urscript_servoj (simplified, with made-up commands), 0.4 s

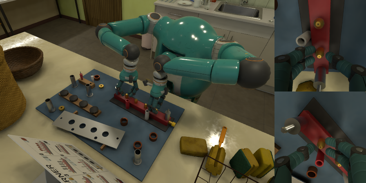R joints 96 38 -67 104 -95 96 113, 431 -21 78, 11 -3 -99, -89 45 -12, 19, tips 0 -19 146, 12 18 146, -12 18 146. L joints 111 63 -92 124 -84 78 -89, 388 150 76, 8 8 -99, -98 -16 -9, 19, tips 0 19 145, 12 -17 147, -12 -18 147. Torso joints 470. Base. Camera 833 493 683, -50 -54 -67, -75 66 2
right: servoj([1.6717, 0.6552, -1.1715, 1.8166, -1.6628, 1.6813, 1.9655])
right: rq_move(216)
right: set_thumb([0.000, -0.019, 0.146])
right: set_index([0.012, 0.018, 0.146])
right: set_middle([-0.012, 0.018, 0.146])
left: servoj([1.9410, 1.1078, -1.6018, 2.1653, -1.4637, 1.3552, -1.5465])
left: rq_move(216)
left: set_thumb([0.000, 0.019, 0.145])
left: set_index([0.012, -0.017, 0.147])
left: set_middle([-0.012, -0.018, 0.147])
set_torso([0.470])
set_base([0.000, 0.000, 0.0000])

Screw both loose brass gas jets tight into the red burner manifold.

right: servoj([1.6937, 0.6611, -1.1897, 1.8172, -1.6467, 1.6646, 1.1752])
right: set_thumb([0.000, -0.019, 0.145])
right: set_middle([-0.012, 0.017, 0.147])
left: servoj([1.9714, 1.1027, -1.6254, 2.1582, -1.4459, 1.3457, -0.6668])
left: set_index([0.012, -0.018, 0.147])
